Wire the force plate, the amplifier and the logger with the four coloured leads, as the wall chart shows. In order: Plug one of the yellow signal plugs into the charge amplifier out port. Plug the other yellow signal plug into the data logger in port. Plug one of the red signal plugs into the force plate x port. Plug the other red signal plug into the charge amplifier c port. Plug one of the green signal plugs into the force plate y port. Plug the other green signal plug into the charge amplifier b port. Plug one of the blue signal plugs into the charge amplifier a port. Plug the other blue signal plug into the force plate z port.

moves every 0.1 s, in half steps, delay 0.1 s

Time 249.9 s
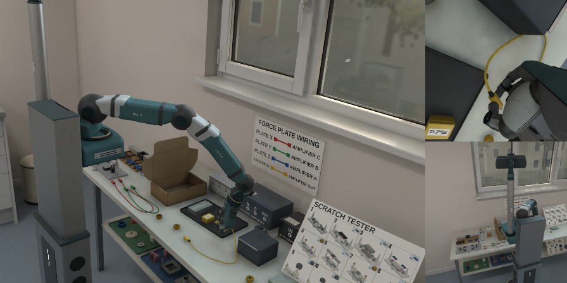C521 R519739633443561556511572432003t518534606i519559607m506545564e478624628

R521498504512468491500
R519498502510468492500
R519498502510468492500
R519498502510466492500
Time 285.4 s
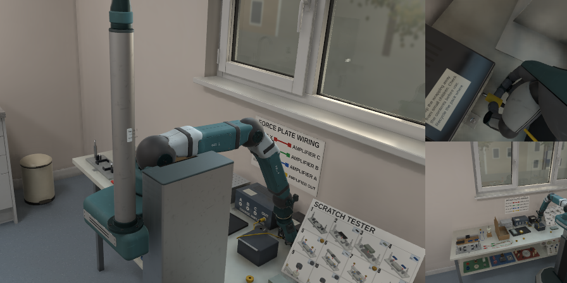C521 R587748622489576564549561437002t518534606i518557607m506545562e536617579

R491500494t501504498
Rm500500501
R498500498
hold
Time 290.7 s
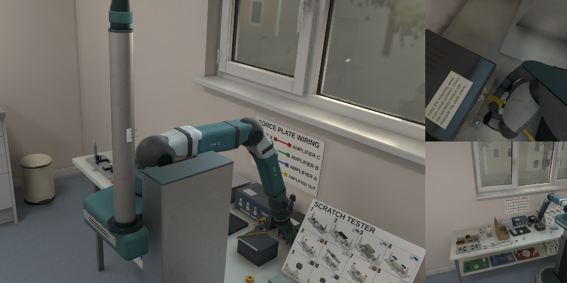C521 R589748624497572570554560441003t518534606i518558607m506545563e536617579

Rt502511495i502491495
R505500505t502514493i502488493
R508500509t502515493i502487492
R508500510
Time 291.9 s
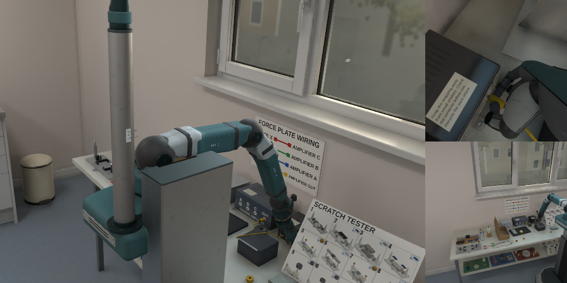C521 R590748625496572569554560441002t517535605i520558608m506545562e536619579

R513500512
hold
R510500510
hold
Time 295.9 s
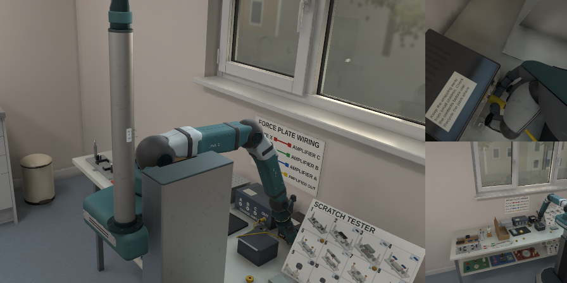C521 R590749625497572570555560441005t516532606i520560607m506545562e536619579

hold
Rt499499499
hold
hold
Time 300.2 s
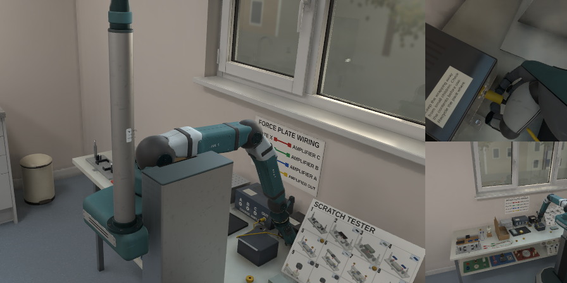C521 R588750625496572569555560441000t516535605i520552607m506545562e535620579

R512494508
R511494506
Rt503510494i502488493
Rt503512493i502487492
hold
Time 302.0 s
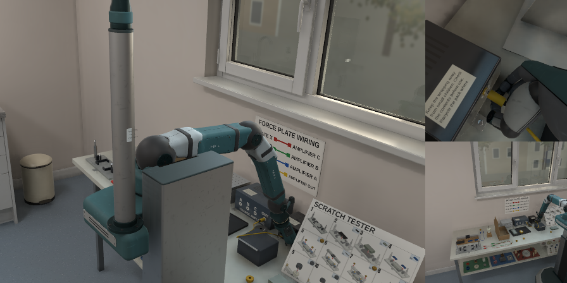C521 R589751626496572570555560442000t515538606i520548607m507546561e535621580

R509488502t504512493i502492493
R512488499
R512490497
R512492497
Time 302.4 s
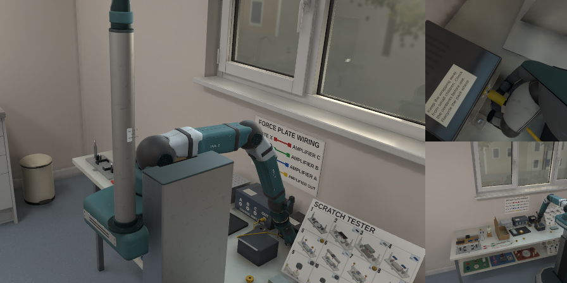C521 R589750626495572569555560442000t515538606i520549607m507546561e535620579

hold
R511492502
R509494502
hold
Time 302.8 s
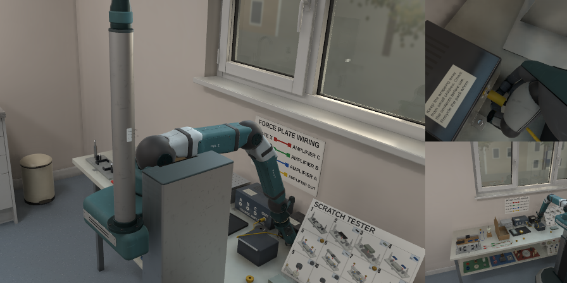C521 R589750626496572569555560442000t515538606i520548607m507546561e535621579

hold
R508494498
R505498495
R503498493
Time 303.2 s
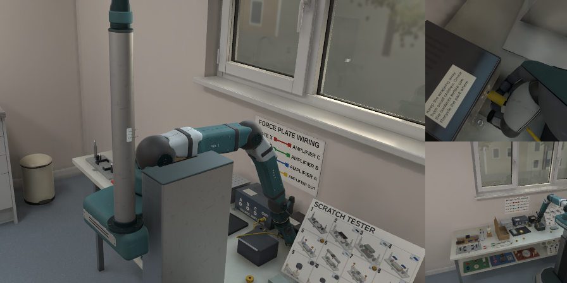C521 R589751626496572569555560442000t515538606i520548607m507546561e535621579

Rt504514492i503487490m500499502
hold
R501496496
Rt504515491
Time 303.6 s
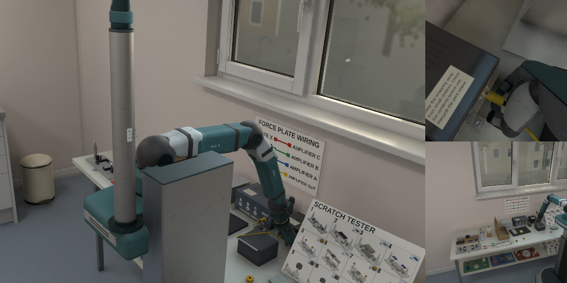C521 R589751625496572569555559442000t515538606i520548608m507545561e535620579

Ri503487489
Ri503488489
Rt504509494i502494493
Rt503500499i499507498m500499508
Rt503492501i498517501m499498510
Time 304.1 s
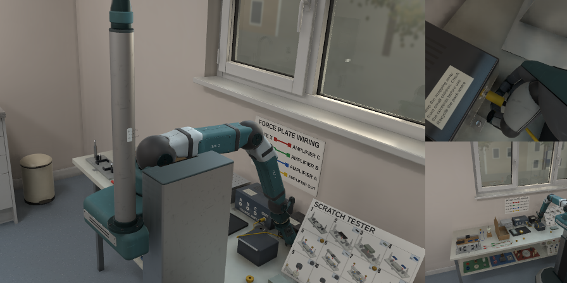C521 R589751625496572569555559442000t516537607i520549607m507545562e535620579

Rt502491501i498517501
R502498500t502492500m500500505
Rt501495500i499503500m500500504
Rt501498498m500500504
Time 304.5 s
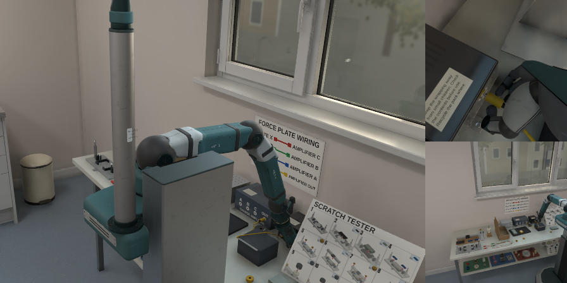C521 R589750625496572569555559442013t518527608i517566608m506543572e536620579

Rt500501499m500500502
Rt499502499
Rt499502500
hold
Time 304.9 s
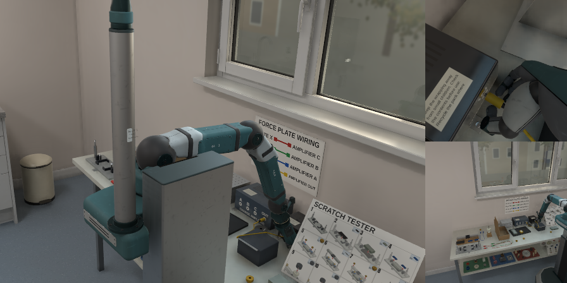C521 R589750625496572569555559442011t517528607i517565608m506543574e536620579

hold
R496496501
R494492501500498500500
R495488497
R499488494500500500500
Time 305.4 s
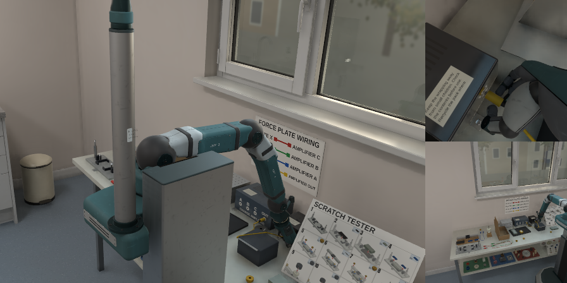C521 R588749625496572569556559442011t517528607i517565608m506544574e535618579

R501492496
hold
hold
Rt500504500i500495500
hold
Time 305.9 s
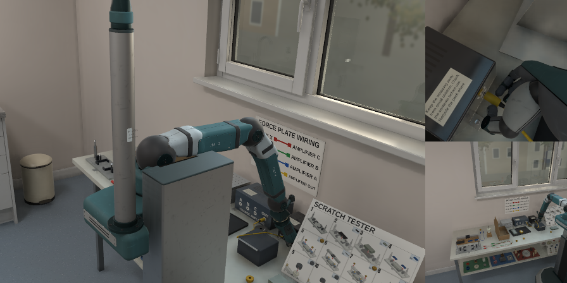C521 R588748624496572569556559442010t517529607i518564608m506543574e535617579

Rt500504500i501495500
Rt500498500i501495500
Ri501495500
Ri500495500
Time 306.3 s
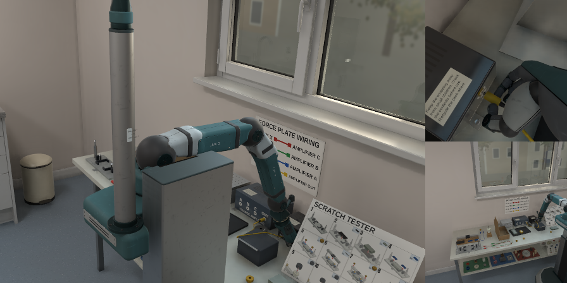C521 R588748624496572569556559442006t517530607i519558608m506543574e535617579

Rt500502498i500498498
Rt501507497i501496496m500500497
Ri501495496
Rt501506498i501494497m500500497
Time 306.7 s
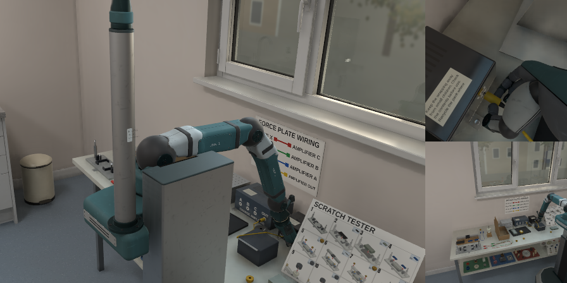C521 R588748624496572569556559442003t518532606i519557607m506543572e535617579

Rt500503499i501495498m500500497
Rm500500497
Rm500500497
Rt500503498i501494497m500500497
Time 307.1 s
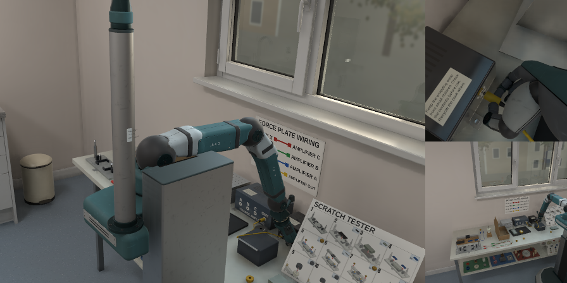C521 R588748624496572569556559442002t518533606i519557608m506544568e535617579

R502500502t500504498i501493497m500500497
R505498505m500500497
R506498507t500505497i501492496m500500497
R508498509t501506497i502491495m500501498
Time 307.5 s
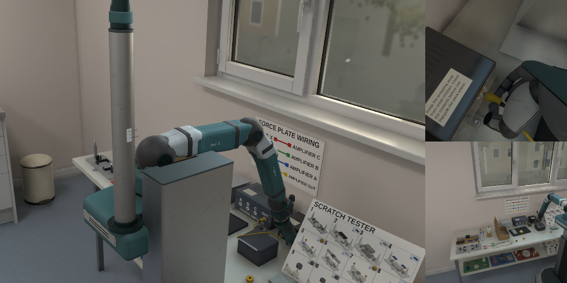C521 R588748624496572569555559442002t517534606i518557608m507544565e535618579

R508498510t501507496i502490494m500501498
R511496512t502509495i502488493m500501499
R511496512t502510495
R513496514t503511494i503486492
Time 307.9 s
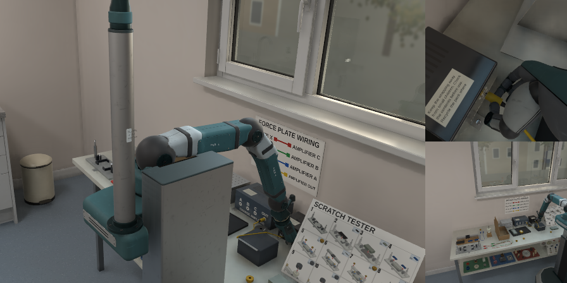C521 R589748625496572569555560442002t517534605i518557607m506545563e535618579

hold
R513496514i503487493
R515498511
hold
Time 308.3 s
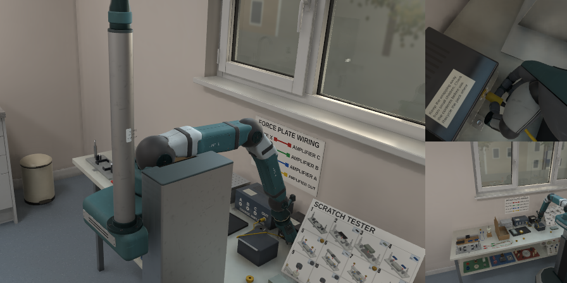C521 R589748625496572569555560442002t517534605i518557607m506545563e535618579

R512498510
R510498508
hold
hold
R512498510t502513493i503485491
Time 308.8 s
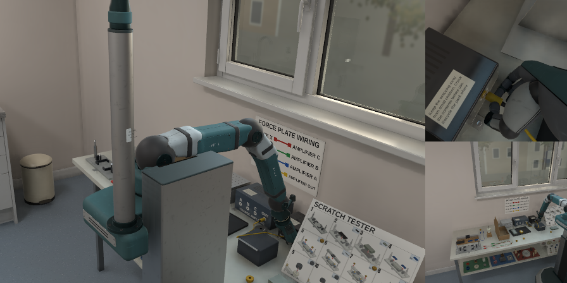C521 R589748625496572569555559442002t517534605i518557607m506545563e535618579

R512500510500500500500
Rt503514493
R509500512
hold
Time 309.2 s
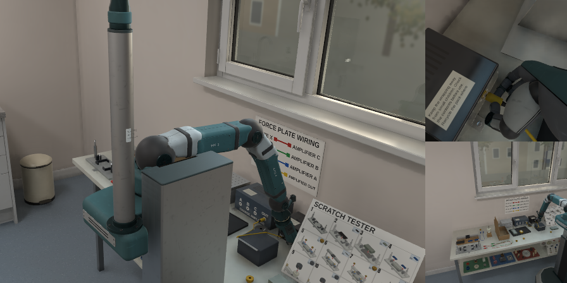C521 R589748625496572569555560441001t516535605i519557607m506545563e536619579

R507498513
R507496513
R509494512
R510494510
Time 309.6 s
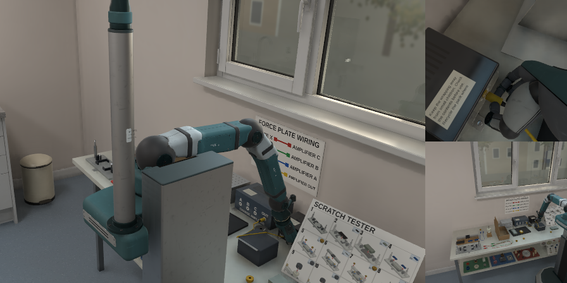C521 R589748625496572569554560441001t517535605i519557607m506545563e535618579

R512494508
hold
R512496508
R510498508
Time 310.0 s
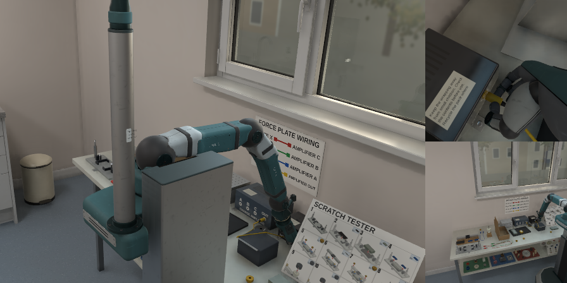C521 R589748625496572569555560441001t516535605i519557608m506545563e536618579

hold
R508498510
hold
hold
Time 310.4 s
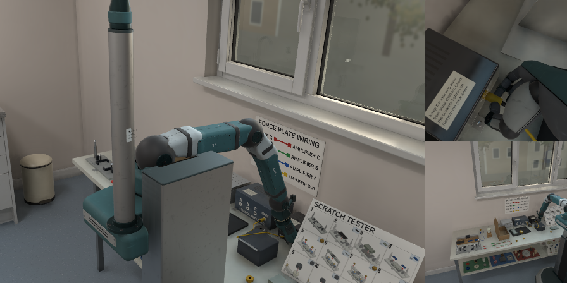C521 R589748625496572569555560441001t516535605i519557608m506545563e535618579

R510500510
R511500512
R509500512
R509500514
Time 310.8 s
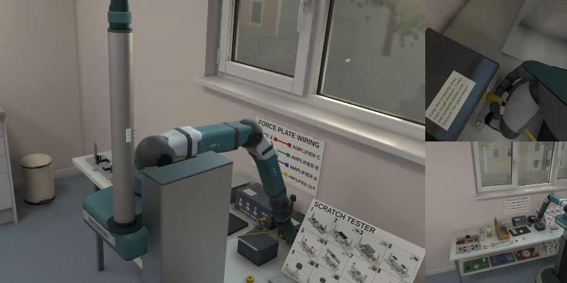C521 R589748625496572569555560441001t516535605i519557607m506545563e535619579

R509498512
R509496512500498498500
R510496510
hold
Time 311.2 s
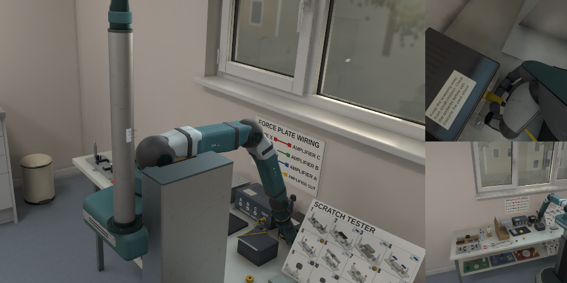C521 R590748625496572569555560441001t517535605i519557607m506545563e535619579

R510498510
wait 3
R504498507
R500498502
R498500500
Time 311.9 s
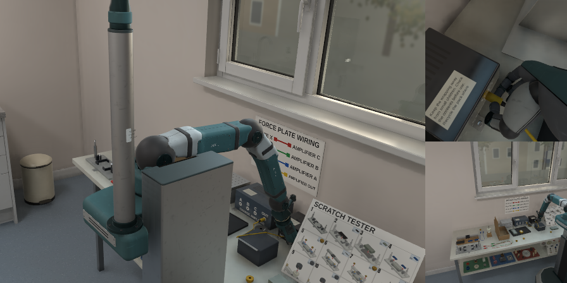C521 R589748625496572569555560442002t517534605i519557608m506545563e535618579

R498500500
R498500500
R498500498
R498500498500500500500
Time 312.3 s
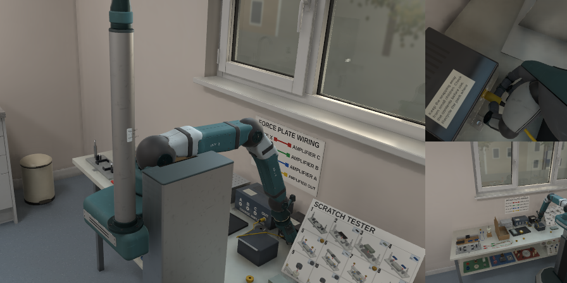C521 R589748625496572569555559442002t518534606i519557608m506545563e535618579

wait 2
R500500502t501508496i501492496
R503500503t500500499i500499500
Rt500498500i500502500
Rt500495502i500504500
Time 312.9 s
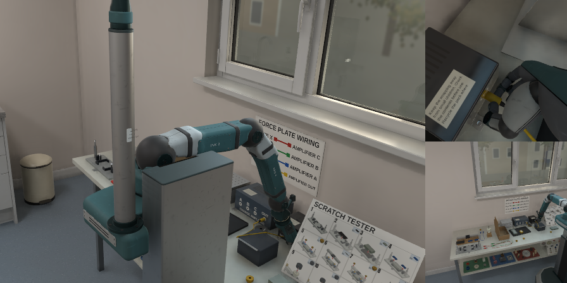C521 R589748625496572569555559442004t518533606i519558608m506545563e535618579

Rt500496500i500504499
Rt500497500
Rt500500499i499503500m500499502
Rm500499506
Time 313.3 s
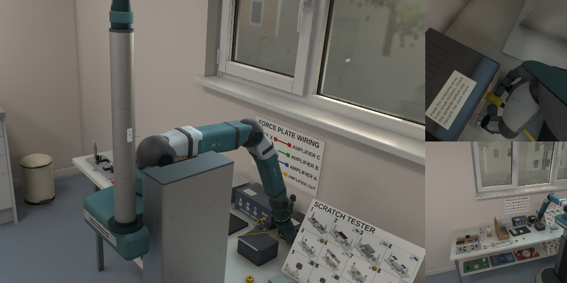C521 R590748625496572569555559442010t518529606i519563607m506545563e535618579

Rt500499500i499503500m500498507
R500492492m500499507
R498482482500502500500t499499500m500500505
R497468476500504500500m500501504
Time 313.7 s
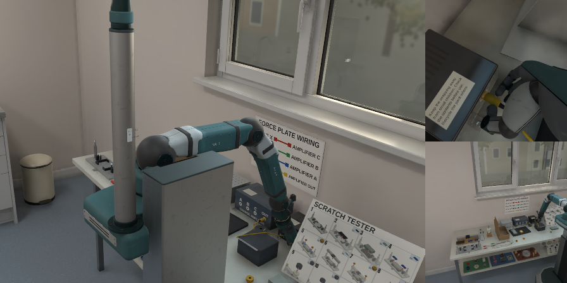C521 R589746623496572569555559441011t518528606i518565607m506543572e536616578

R495456477
R495440485
R490432490500496498500
R469440490500486492500
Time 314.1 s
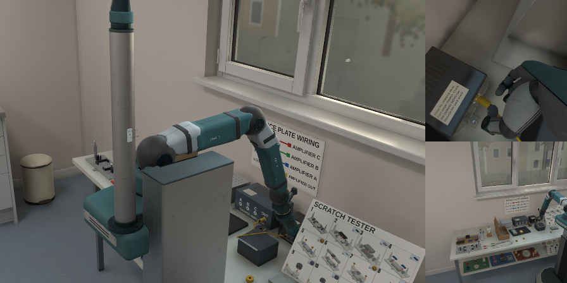C521 R588734619497572569555559441011t517528606i518566607m506544574e535603576

R446452485499476484500
R435456471498472480500
R434454457497472478500
R436456450497476478500
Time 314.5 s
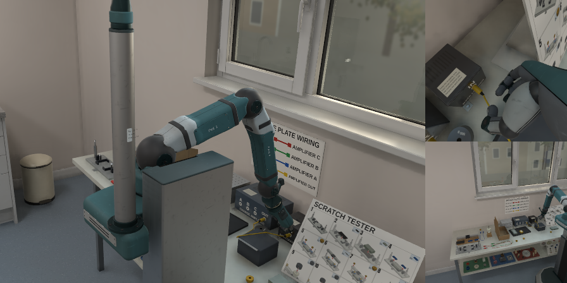C521 R575723612494574567574549453011t517528606i518566607m506544574e531588574

R442460449498482480500
R454466459499486484500
R469476472497490488500
R485488485499494494500
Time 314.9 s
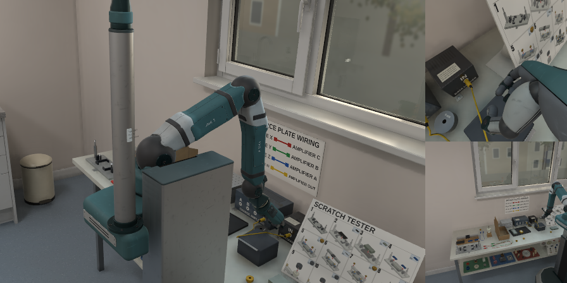C521 R565716603497575566584538461011t517528606i518566607m506544574e528580570

R493498497500498498500
R498500500
hold
hold
B504500500
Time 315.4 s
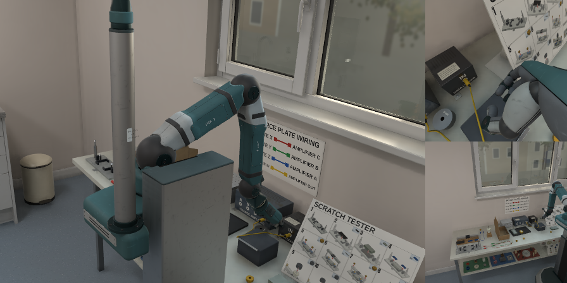C521 R565715602497576565585537462011t517528606i518566607m506544574e528580569

B510500499
B518500499
B525500499
B533500499
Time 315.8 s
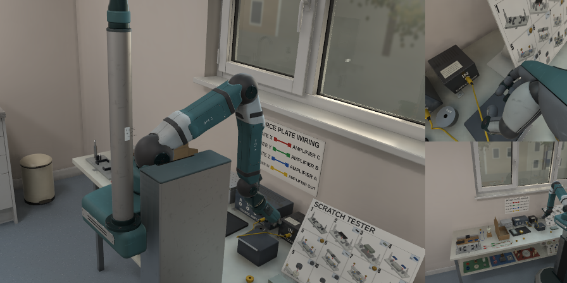C521 R561715606497576565585537462011t517528606i518566607m506544574e524580575

B539500498
B545500497
B551500497
B556500497
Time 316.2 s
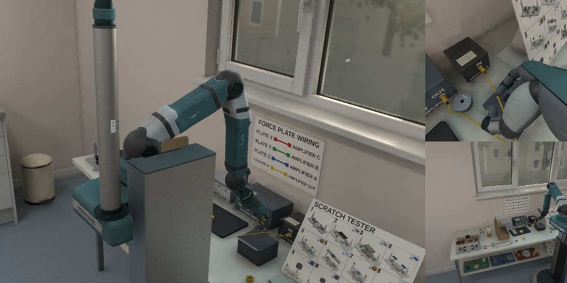C521 R550715619497576565584537461011t517528606i518566607m506544574e511580589

B560500497
B564500496
B566500495
B568500495
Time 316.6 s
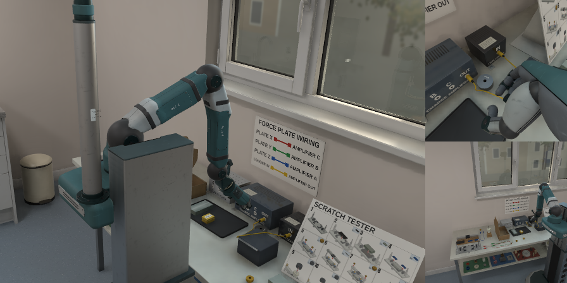C521 R533715639498576565584537460011t517528606i518566607m506544574e494580610

B570500496
B571500496
R498500502 B570499495
B570499495
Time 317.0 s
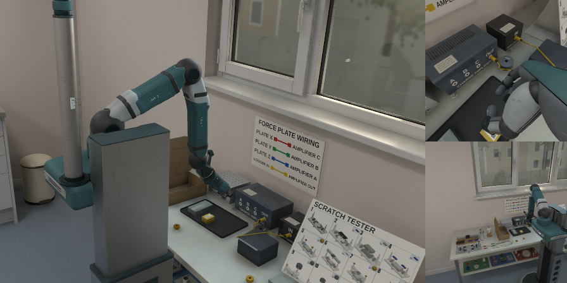C521 R514715662499576565584537459011t517528606i518566607m506544574e475580633

B567500498
B565500498
B561500496
B557500496
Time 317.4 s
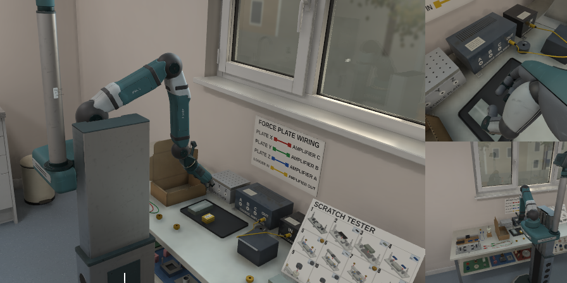C521 R497715684500576565583537458011t517528606i518566607m506544574e457580655

B552500497
B547500497
B541500497
B535500497
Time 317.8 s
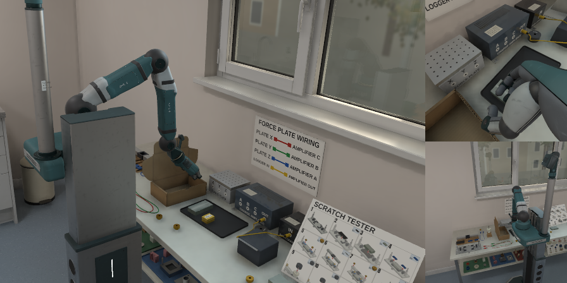C521 R484715700500576565583537457011t517528606i518566607m506544574e444580671

B528500498
B521500499
B513500500
B506500500
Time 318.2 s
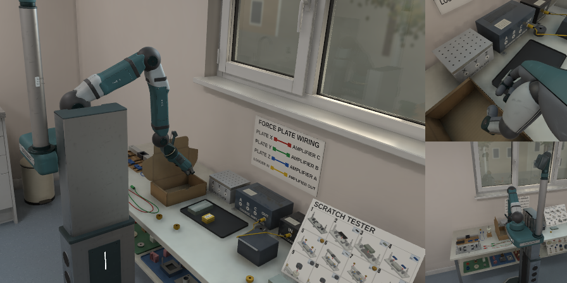C521 R477715709501576565582537457011t517528606i518566607m506544574e439580679

hold
hold
hold
hold
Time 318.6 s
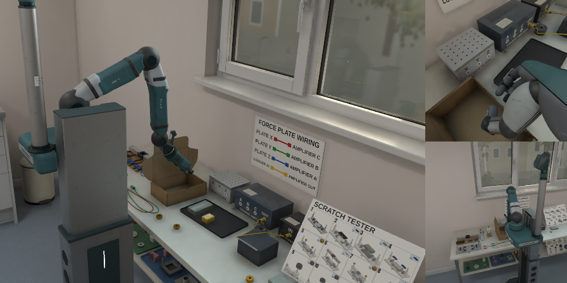C521 R477715709501576566582537457011t517528606i518566607m506544574e438580679

R495484503498494498500
R489466506493488497500
R482450510491480496500
R475438516489476494500
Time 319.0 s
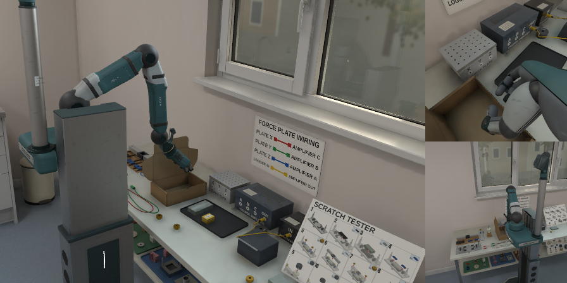C521 R475710710498578563586534461011t517528606i518566607m506544574e434573678

R470430521488472492500
R467426526486468493500
R462428531486466493500
R457432536488466492500
